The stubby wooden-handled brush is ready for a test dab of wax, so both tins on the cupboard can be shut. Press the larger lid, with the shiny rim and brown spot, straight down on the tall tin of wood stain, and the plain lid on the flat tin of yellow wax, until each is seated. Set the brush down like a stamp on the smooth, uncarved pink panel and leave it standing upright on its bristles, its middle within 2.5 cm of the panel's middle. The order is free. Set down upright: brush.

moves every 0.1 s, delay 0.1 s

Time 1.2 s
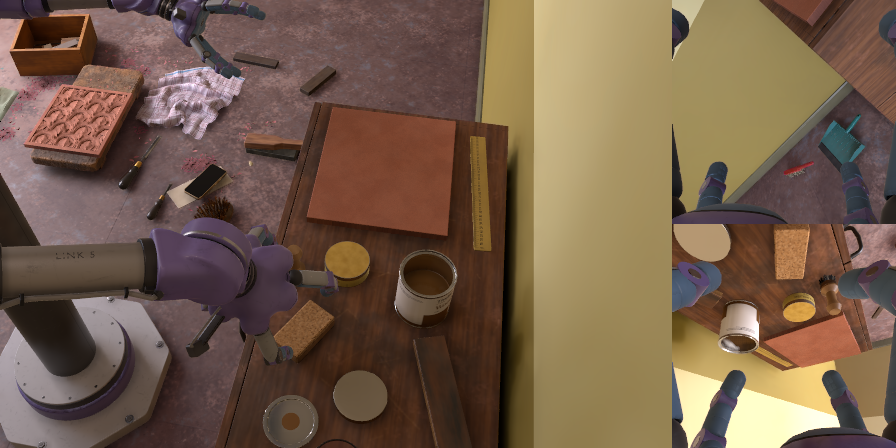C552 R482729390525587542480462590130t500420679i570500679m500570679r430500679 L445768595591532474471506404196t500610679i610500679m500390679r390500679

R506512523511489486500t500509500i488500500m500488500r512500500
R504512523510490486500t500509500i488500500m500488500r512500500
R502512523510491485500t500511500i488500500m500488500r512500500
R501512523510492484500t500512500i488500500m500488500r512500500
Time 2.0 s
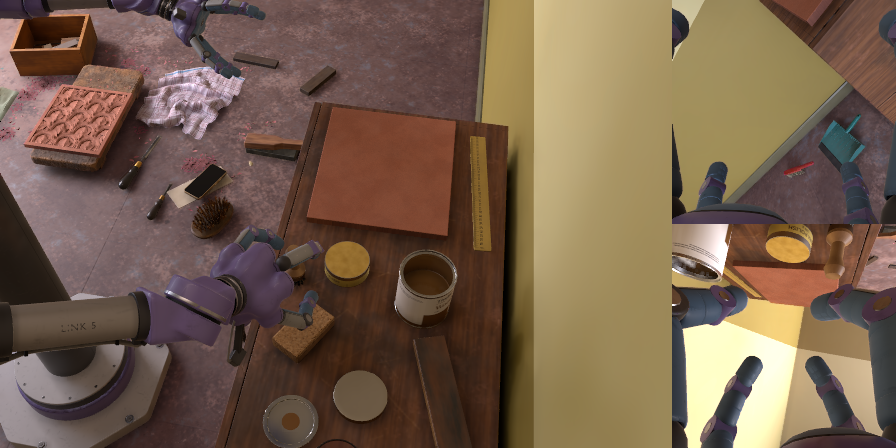C552 R484737408543559568443459571079t500445679i544500679m500544679r456500679 L445768595591532474471506404196t500610679i610500679m500390679r390500679

R497509518504499483500t500505500
R498507516503500486500t500504498i490500497m500490497r510500497
R497506512501501488500t500504500i499500500m500499500r501500500
R496506510500501489500t500506499i494500498m500493498r507500498
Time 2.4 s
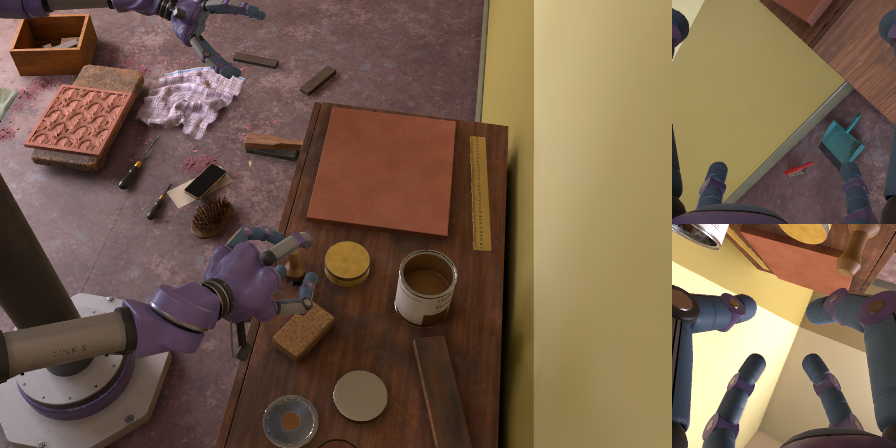C552 R484740416555544571433471569063t500455678i537500678m500537678r463500678 L445768595591532474471506404196t500610679i610500679m500390679r390500679

R495509510499503487500t500510497i489500495m500489495r511500495
R493511511498505485500t500502501i503500501m500503501r497500501
R491513511495506485500t500499501
R490512512493506485500
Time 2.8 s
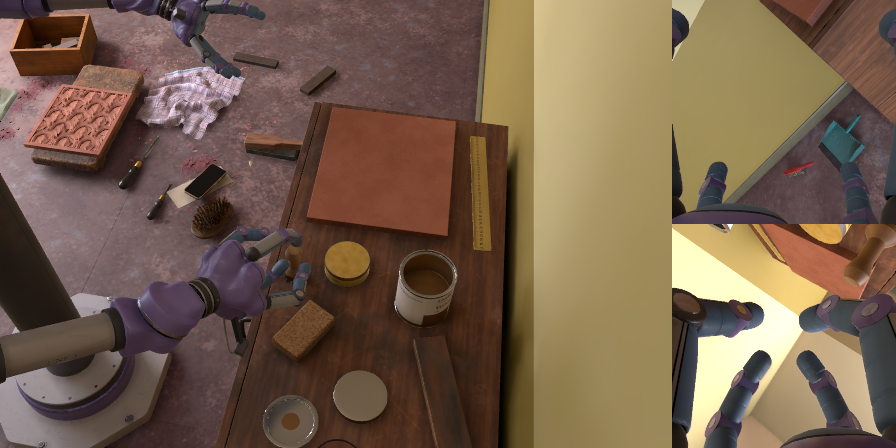C552 R482744420565535567433485573054t500461678i534500677m500534677r466500677 L445768595591532474471506404196t500610679i610500679m500390679r390500679

R490513513491507486500
R490513512489508488500
R490512513487507490500
R490513514485506492500
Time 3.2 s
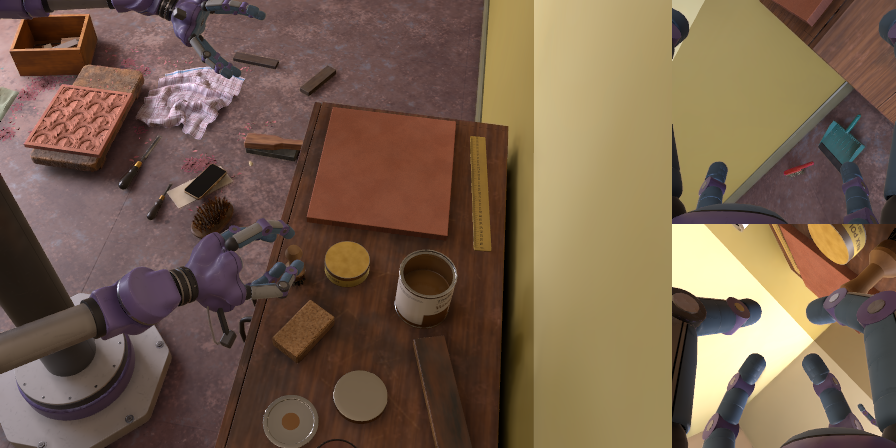C552 R478749424578530555440508580062t500459679i541500679m500541679r459500679 L445768595591532474471506404196t500610679i610500679m500390679r390500679

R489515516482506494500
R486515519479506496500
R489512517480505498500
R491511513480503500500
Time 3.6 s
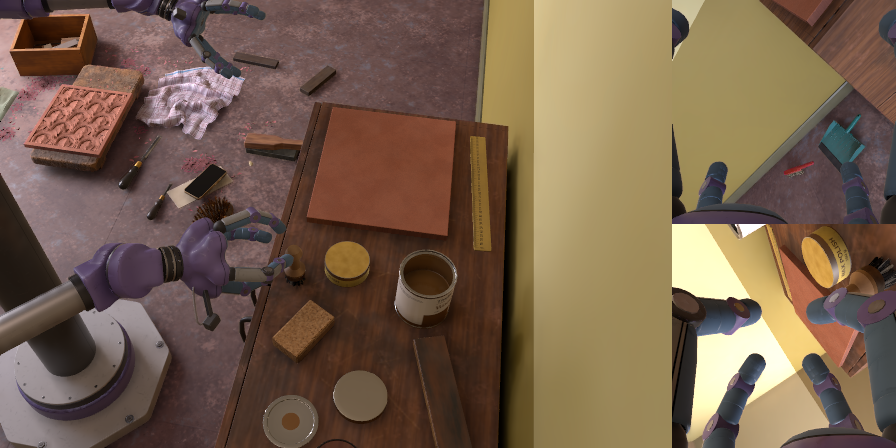C552 R474754430584536540448533579062t500459679i541500679m500541679r459500679 L445768595591532474471506404196t500610679i610500679m500390679r390500679

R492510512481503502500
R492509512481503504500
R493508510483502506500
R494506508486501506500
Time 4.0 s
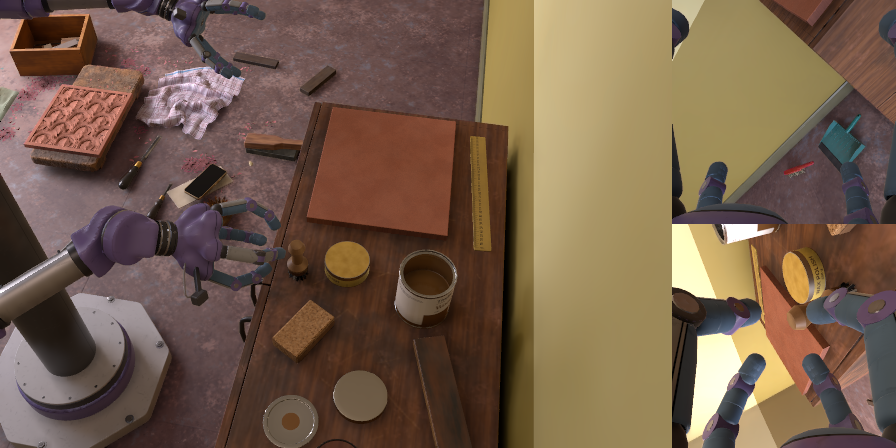C552 R471759435584548525450552570062t500459679i541500679m500541679r459500679 L445768595591532475471506404196t500610679i610500679m500390679r390500679

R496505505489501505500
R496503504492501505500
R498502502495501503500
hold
